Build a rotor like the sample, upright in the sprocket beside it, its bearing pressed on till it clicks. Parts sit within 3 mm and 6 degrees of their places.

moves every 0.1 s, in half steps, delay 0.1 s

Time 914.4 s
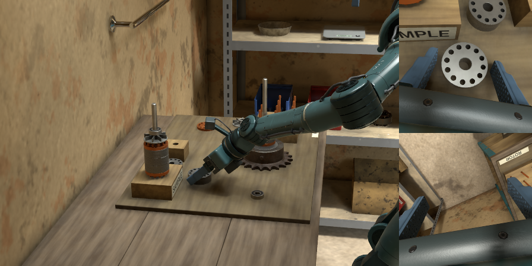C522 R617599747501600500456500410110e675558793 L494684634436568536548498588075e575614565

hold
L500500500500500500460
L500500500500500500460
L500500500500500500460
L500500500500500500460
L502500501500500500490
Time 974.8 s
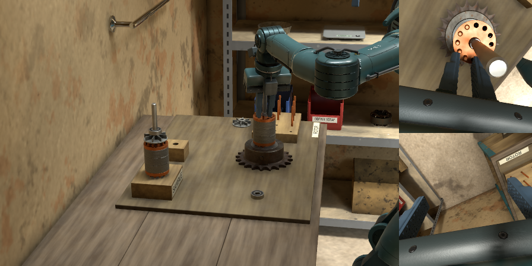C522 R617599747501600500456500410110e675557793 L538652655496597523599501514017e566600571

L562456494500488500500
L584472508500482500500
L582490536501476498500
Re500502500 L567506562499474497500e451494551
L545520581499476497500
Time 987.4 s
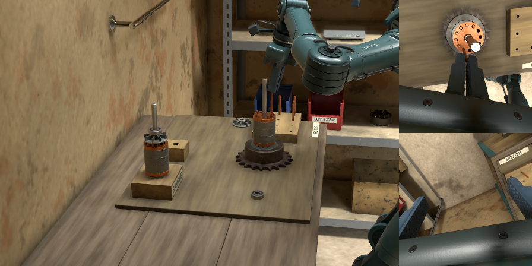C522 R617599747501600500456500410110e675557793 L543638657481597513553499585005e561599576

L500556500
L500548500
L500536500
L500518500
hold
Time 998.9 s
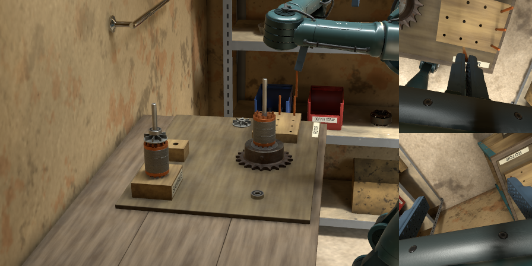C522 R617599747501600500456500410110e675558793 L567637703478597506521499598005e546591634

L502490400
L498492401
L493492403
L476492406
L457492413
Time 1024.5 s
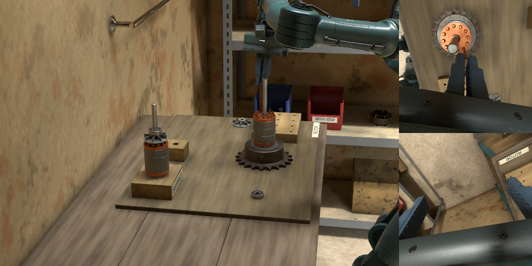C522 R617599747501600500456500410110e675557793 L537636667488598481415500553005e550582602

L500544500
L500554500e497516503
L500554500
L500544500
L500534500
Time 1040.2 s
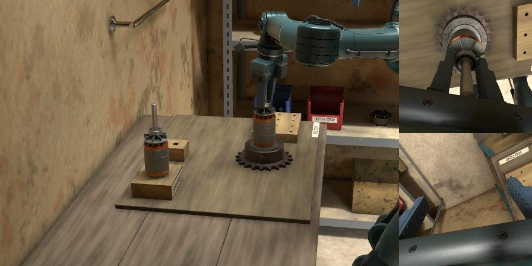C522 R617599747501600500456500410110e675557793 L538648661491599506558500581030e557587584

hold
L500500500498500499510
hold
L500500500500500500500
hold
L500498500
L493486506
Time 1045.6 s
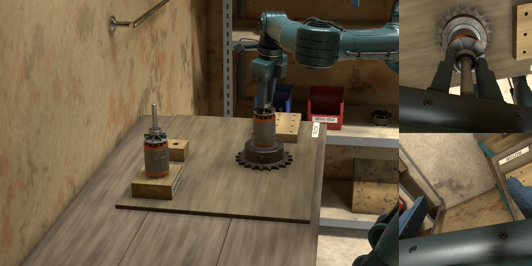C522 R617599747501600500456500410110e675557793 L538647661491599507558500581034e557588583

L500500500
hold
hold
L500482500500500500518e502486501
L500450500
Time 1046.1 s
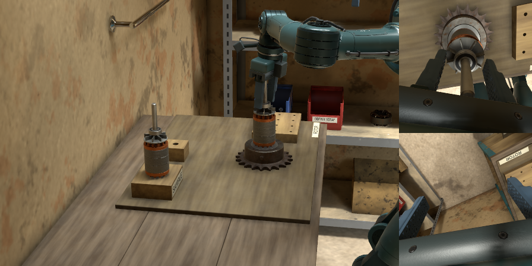C522 R617599747501600500456500410110e675557793 L538647661492599506558500581056e557588583

L501422498
L503408497
L520412489504500506500
L544430475510500513500
L563448462513500519500
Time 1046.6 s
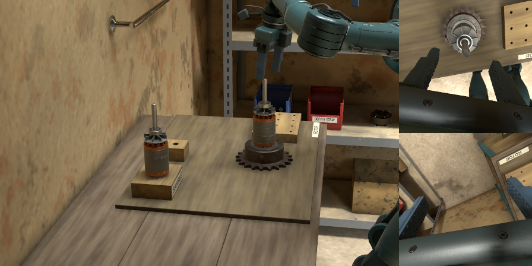C522 R617599747501600500456500410110e675557793 L541625659488599509558500581070e560581582

L574460456514500522500
L571470459513500519500
L558478467512500516500
L538486478509500510500
L516496489503500503500
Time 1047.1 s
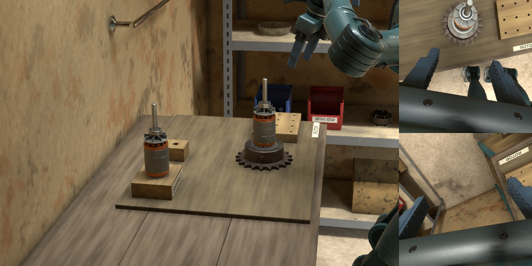C522 R617599747501600500456500410110e675557793 L559616649470593522558500581070e573586565

hold
L499502502
hold
hold
L500500500
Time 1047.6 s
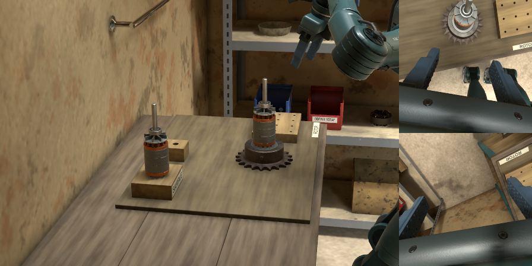C522 R617599747501600500456500410110e675557793 L560615648470593522558500581070e575587564

hold
hold
hold
hold
hold
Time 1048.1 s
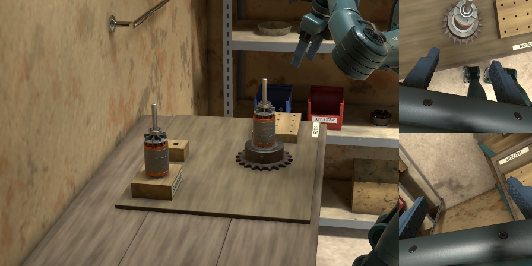C522 R617599747501600500456500410110e675557793 L560615648470593522558500581070e575587564

done
